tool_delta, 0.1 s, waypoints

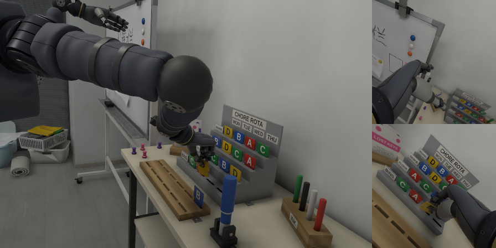R 77 356 867, 23 95 21, 71 -31 63, 0, tips 15 41 124, 24 53 125, 6 54 125, -10 42 56, -22 42 51. L -286 -71 1222, 83 49 -26, -38 15 -91, 96, tips 15 12 123, 21 -106 124, 4 -106 125, -13 -107 122, -28 -104 102. Base. Camera 468, 2 26 97, 100 -7 0

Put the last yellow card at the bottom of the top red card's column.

R496508508496493519500t501512496i499494498m499495497r500500500l501499501 L500500500 B501500500
